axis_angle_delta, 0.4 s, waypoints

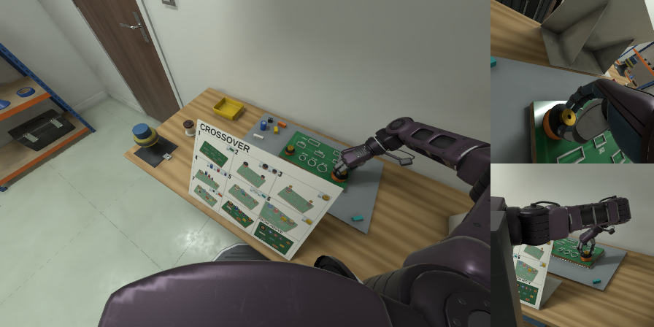R 421 -366 74, 0 1 -100, -20 98 1, 30, tips 13 18 104, 20 60 105, 6 60 105, -8 34 55, -18 33 50. Base. Camera 120 -4 601, 54 0 -84, 0 -100 0

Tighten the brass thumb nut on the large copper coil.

position: -0.1 0.0 0.0; rotation: -0.87 0.34 -0.35 0.2; gripper: 1.7; thumb: 0.1 1.2 -0.2; index: -0.1 -0.7 -0.1; middle: 0.0 -0.8 -0.2; ring: 0.0 0.0 -0.1; little: 0.1 0.0 -0.1
base: 0.0 0.1 0.0
